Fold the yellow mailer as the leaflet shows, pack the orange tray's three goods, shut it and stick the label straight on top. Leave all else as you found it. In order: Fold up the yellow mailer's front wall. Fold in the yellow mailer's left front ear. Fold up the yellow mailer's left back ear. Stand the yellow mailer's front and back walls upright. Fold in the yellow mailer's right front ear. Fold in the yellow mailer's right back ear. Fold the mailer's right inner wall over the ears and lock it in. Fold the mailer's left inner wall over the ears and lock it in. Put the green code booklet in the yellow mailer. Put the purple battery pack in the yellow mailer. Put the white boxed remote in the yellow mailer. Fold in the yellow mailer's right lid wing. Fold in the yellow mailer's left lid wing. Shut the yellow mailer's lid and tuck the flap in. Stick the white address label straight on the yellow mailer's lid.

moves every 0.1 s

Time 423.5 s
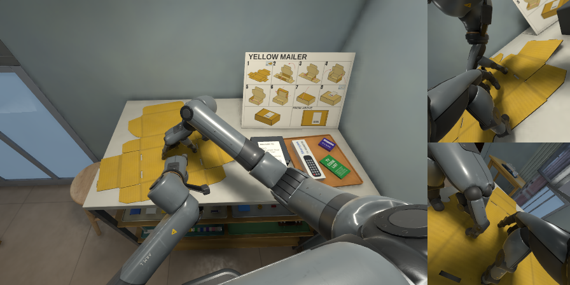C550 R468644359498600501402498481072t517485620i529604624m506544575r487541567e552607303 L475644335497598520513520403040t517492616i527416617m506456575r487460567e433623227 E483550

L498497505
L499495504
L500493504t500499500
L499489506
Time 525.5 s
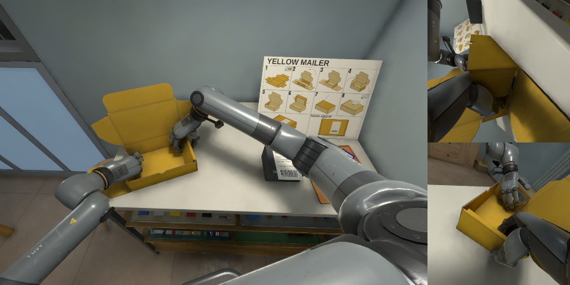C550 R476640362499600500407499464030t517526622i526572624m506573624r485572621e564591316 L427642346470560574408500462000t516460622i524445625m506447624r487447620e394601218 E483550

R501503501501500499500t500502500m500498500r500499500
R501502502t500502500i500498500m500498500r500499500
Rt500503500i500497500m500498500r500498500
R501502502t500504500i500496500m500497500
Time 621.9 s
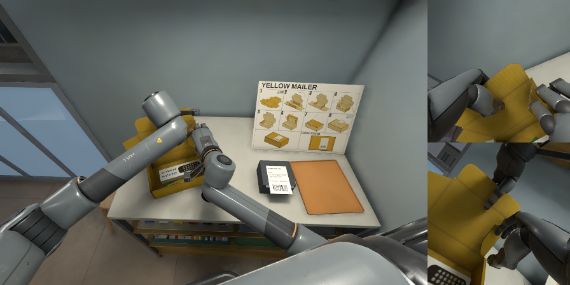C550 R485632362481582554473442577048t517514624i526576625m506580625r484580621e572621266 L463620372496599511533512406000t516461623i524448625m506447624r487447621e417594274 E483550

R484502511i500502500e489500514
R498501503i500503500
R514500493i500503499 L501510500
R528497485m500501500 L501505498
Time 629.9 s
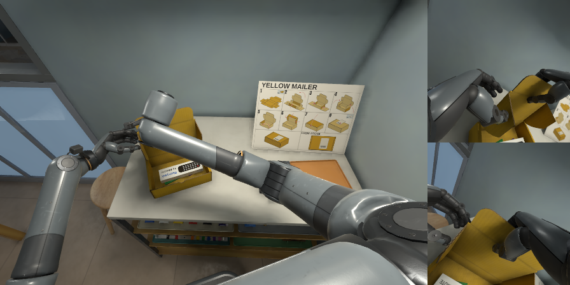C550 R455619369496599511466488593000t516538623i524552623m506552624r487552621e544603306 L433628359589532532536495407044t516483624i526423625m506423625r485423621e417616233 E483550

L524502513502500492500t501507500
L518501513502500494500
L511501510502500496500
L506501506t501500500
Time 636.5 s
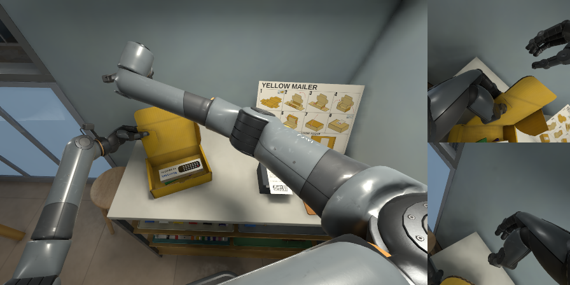C550 R438602397495599513465486593044t517517623i526577625m506577624r485577621e524573320 L437630371594522526533464413002t519469622i524452624m506450623r487448620e417612248 E483550

R503508495
R506513488
R507515485
R507513484
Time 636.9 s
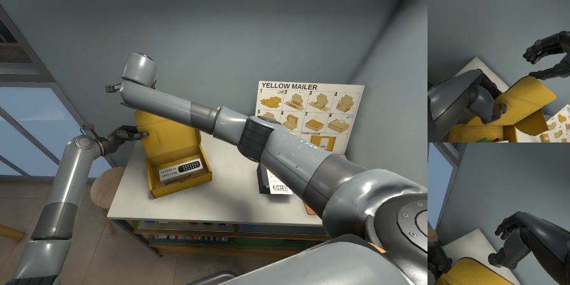C550 R440607391495599513465486593043t517517623i526577625m506577624r485577621e529579320 L437630371594522526533464413002t519469622i524452624m506450623r487448620e417612248 E483550

R507507483
R507502482499501499500
R507501482497501499500t500497500 L501512499
R506502482496501499500
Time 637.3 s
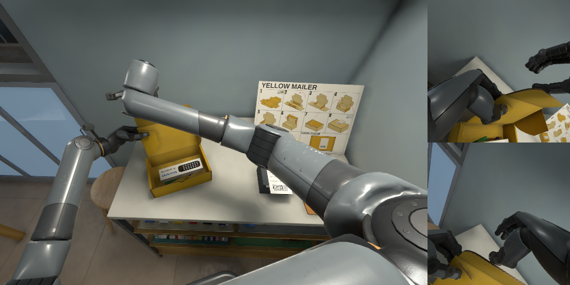C550 R444607382496599512466488593040t517521623i526577625m506577624r485577621e534584319 L437630371594522526532464413002t519471622i523454623m506451622r487448620e417613248 E483550

R506506482496500498500t500494500e509506499
R505509483495500498500t500493500
R505514485494500498500t500492501
R504517487494500498500t500491501
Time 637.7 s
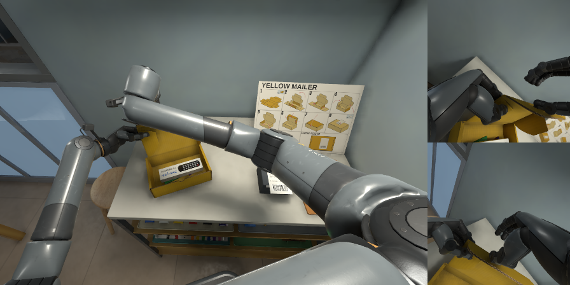C550 R446611375498600505467494594038t517523623i526577625m506577624r485577621e537587318 L437630371594522526532464412002t520471622i523455623m506451622r487448620e417613248 E483550

R503520491495500498500
R501521494496500498500t499486501
R500516498497499499500t499485501
Rt499486501
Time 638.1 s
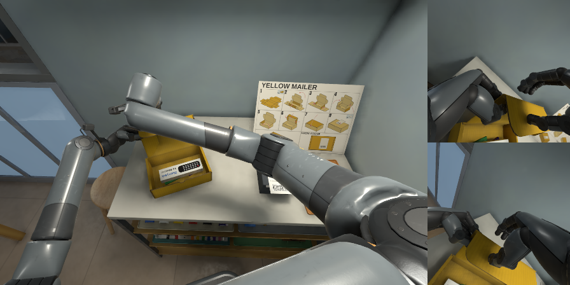C550 R447616372500600501466499594046t517514624i526577625m506577624r485577621e538589317 L437631371594522526533464413002t520471622i523454623m506451622r487448620e417612248 E483550

R500505502t499490500
Rt500494500
Rt500497500
Rt501500500 L501510500
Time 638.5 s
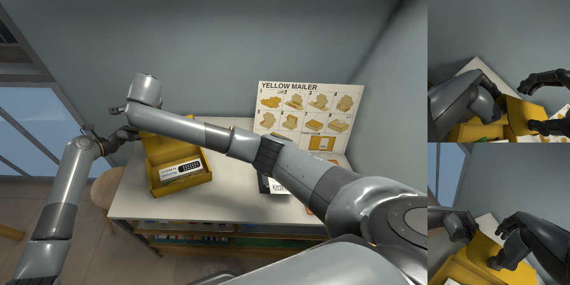C550 R447616371500600500466499594051t516509624i526577625m506577624r485577621e538589317 L437631371594522526533464413002t520471622i523454623m506451622r487448620e417612248 E483550

R497504501t500502500 L502507498502500502500
R495505501t500503500 L503504496506501503500
R496504501t501505500 L504501495507501503500
Rt501506500 L503500495506501503500t500483495i499511495m500503499
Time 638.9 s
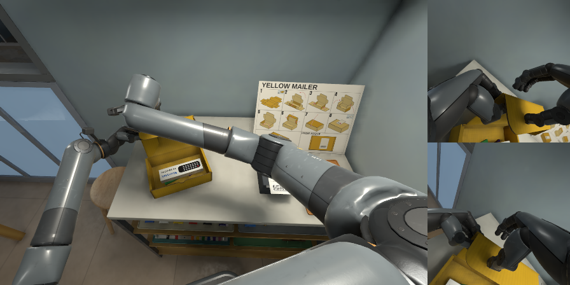C550 R446617371500600500466500594051t516509624i526577625m506577624r485577621e538589316 L438630369593523527533472410002t520470622i524453624m506450622r487448620e418614245 E483550

Rt501508500 L501500496504501502500t500496499i500504499m500501500
Rt502509500 L498501496t500501500i500500499m500500499r500499500
Rt502509500 L495501496t500502500i500499500m500499499r500498500
Rt501509499 L493501496t500502500i500499499m500499499r500498500
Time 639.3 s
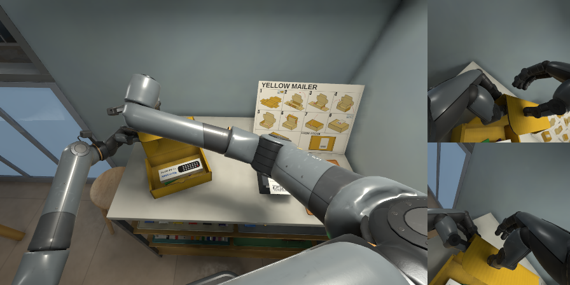C550 R446617371500600500466500594046t517514624i526577625m506577624r485577621e537589316 L437629367593524527532475409007t519473622i524452624m506449622r487447620e418614243 E483550

Rt501509499 L491501495t500502499i500496500m500498500r500497500
R498503500 L491500495t500504500i501490499m500491501r499491500
L492500496t499510501i502477500m500484502r499489500
L493500496t498513501i503472496r499485501
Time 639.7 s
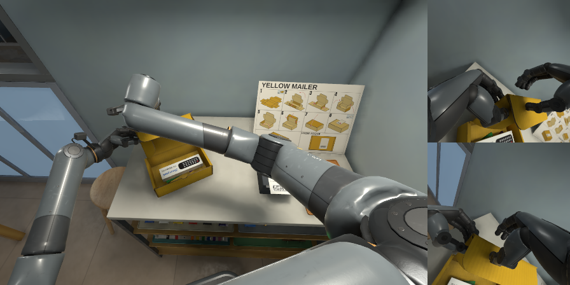C550 R446616371500600500466500594040t517520623i526577625m506577624r485577621e537589316 L434629365593524527533475409027t519481623i525437624m506437624r486437620e417614241 E483550

L494500496t497512501i502481499m500487501
Rt501500501 L494500496t498504501i501494501r499492501
Rt501499501 L494500496t499497500i500502502
R500503501t501499501 L493500497t500494500
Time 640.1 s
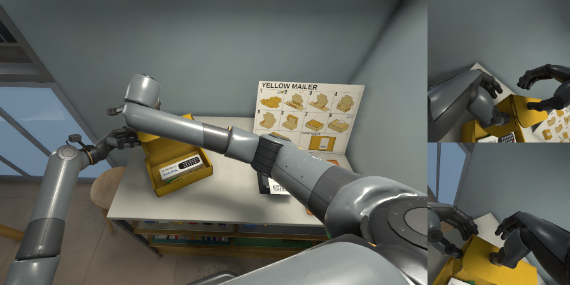C550 R446616371500600500466500594041t516519624i526577625m506577624r485577621e537589316 L431629363593524527533475409044t517487623i526426625m506427624r485427621e416614240 E483550

Rt501499500 L488500496t500494500
R499504501t501499500 L482500494t500494500i500501500
Rt501499500 L476500491
Rt501499500 L473501491500500501500t500497500i500503500m500503500r500504500
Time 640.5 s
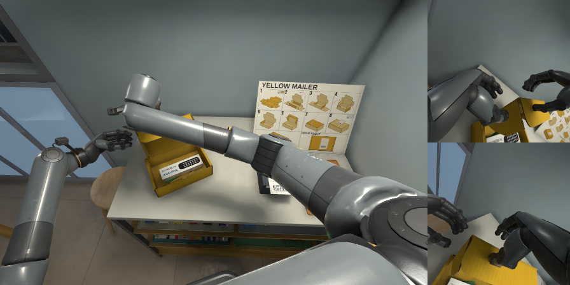C550 R446616371500600500466500594043t517517624i526577625m506577624r485577621e537589316 L422629360593524527533475409037t517480623i526427625m506427624r485427621e413613238 E483550

L478502495500500504500t500495500i500504500m500504500r500505500
L488502500499501508500i500504500m500504500r500505500
L496503505499502512500t500496500i500504500m500504500r500505500
R500503499 L501504508499502516500t500496500i500504500m500504500
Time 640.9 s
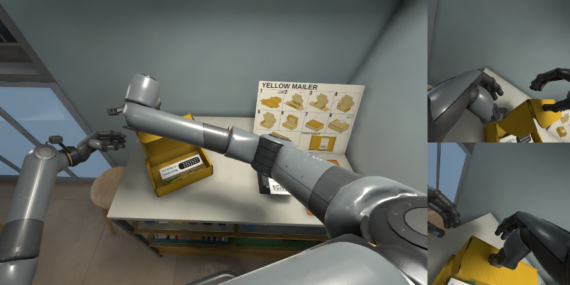C550 R446617371500600500466500594044t516516623i526577625m506577624r485577621e537589316 L418631360589537525534479408027t517476624i525432625m506432624r486433621e410611238 E483550

R503505492499500499500t502501500 L504506509499502517500t500496500
R506507485498500499500 L504505509499502517500t500499500i500501500m500499500
R507508481498500499500 L504505509499502517500t501492498i500504499m500502499
R508509479 L504505509499502518500t500498500i500501500m500501500
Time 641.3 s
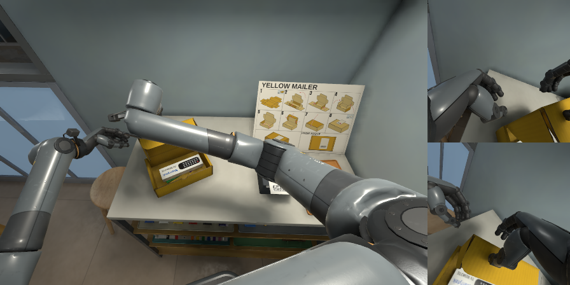C550 R449618364501600498466503594044t517517623i526577625m506577624r485577621e540592314 L419634364577560521536487408019t517470623i525436624m506434624r486435621e407609241 E483550

R509511479499501500500 L504505509499502518500t500495499i500503500
R509513479e513511494 L506507509498501517500t501490498i500505499m500503500
R508514480500500500500t502500501 L514512510498501517500t500499500i500501500m500500501
R508515481501500500500t502500501 L523518511499502517500t500504501i500497500
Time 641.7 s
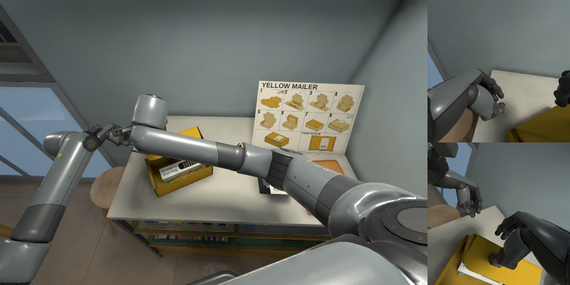C550 R453622355500600498466502594044t517516624i526577625m506577624r485577621e546597312 L423638368559579517536494407012t517465622i525438624m506436625r486435621e408607246 E483550

R508517481502500500500 L528521511499502517500i500496501
R508518482503500500500 L528524510499502516500m500499500
R507519483506500501500 L522528507499501511500
R506519484510500503500t502502500 L514531504500500506500
